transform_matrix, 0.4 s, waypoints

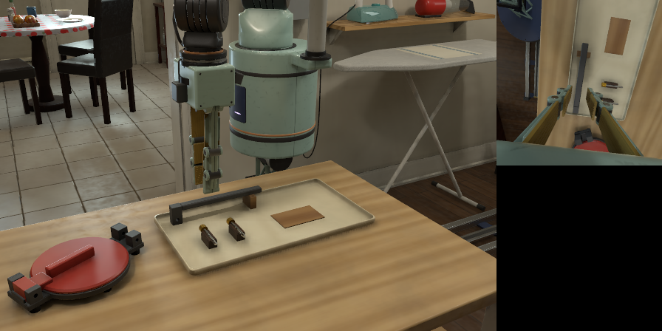R 460 534 97, 2 1 -100, -1 100 1, 40. Camera 808 1423 538, -41 -82 -40, -89 45 0
matrix: -1.000 -0.007 0.018 0.460 -0.007 1.000 0.010 0.534 -0.018 0.010 -1.000 0.097; gripper: 0.040

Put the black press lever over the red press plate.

matrix: -1.000 -0.009 0.001 0.457 -0.009 1.000 0.001 0.534 -0.001 0.001 -1.000 0.092
